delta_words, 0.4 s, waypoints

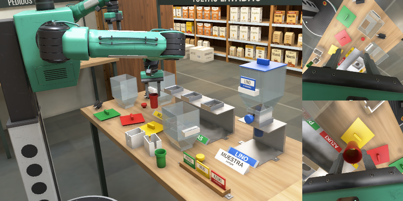R -28 506 1397, 0 100 0, -100 0 -5, 47. L -216 224 1652, 0 100 0, 49 0 87, 60. Base. Camera 710, -3 36 93, 100 8 0

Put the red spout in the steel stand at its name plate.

R right 146 up 57 away 46 ccw 28 close 10 L right 0 B500500500
